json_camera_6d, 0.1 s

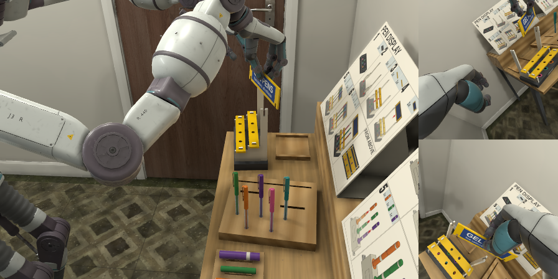R 150 -181 1121, 6 82 56, 96 -20 18, 0, tips 22 47 153, 30 65 155, 6 67 155. L 81 -292 1461, 18 84 51, -91 -6 41, 32, tips 23 -65 146, 30 -117 155, 6 -118 155. Base. Camera 769, -6 -83 -56
{"right": {"position": [0.150, -0.181, 1.121], "rotation": [-0.261, -0.531, 0.806, 0.963, -0.198, 0.181], "gripper": 0.000, "thumb": [0.022, 0.047, 0.153], "index": [0.030, 0.065, 0.155], "middle": [0.006, 0.067, 0.155]}, "left": {"position": [0.081, -0.292, 1.461], "rotation": [-0.378, 0.536, -0.754, -0.909, -0.060, 0.413], "gripper": 0.032, "thumb": [0.023, -0.065, 0.146], "index": [0.030, -0.117, 0.155], "middle": [0.006, -0.118, 0.155]}, "base": [0.000, 0.000, 0.000]}

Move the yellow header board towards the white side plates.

{"right": {"position": [0.148, -0.201, 1.148], "rotation": [-0.037, -0.551, 0.833, 0.997, -0.077, -0.007], "gripper": 0.000, "thumb": [0.023, 0.060, 0.148], "index": [0.029, 0.056, 0.152], "middle": [0.006, 0.062, 0.152]}, "left": {"position": [0.081, -0.292, 1.461], "rotation": [-0.378, 0.536, -0.755, -0.909, -0.059, 0.413], "gripper": 0.032, "thumb": [0.023, -0.064, 0.147], "index": [0.030, -0.117, 0.155], "middle": [0.006, -0.118, 0.155]}, "base": [0.000, 0.000, 0.000]}
